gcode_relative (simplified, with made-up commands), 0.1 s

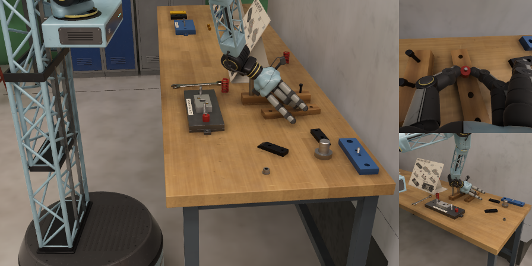R 824 -41 44, 80 -6 -60, -5 -100 3, 17, tips 0 -22 175, 30 111 168, 0 19 177, -30 112 167. Base. Camera 517 -1674 775, -2 88 -47, 100 2 -1

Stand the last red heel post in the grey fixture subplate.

G91 G1 X-1.3 Y0.0 Z10.8 A0.0 B0.0 C0.0 S2.3
M100 (middle) 0.0 1.1 0.0
M100 (ring) 0.0 -1.7 1.3
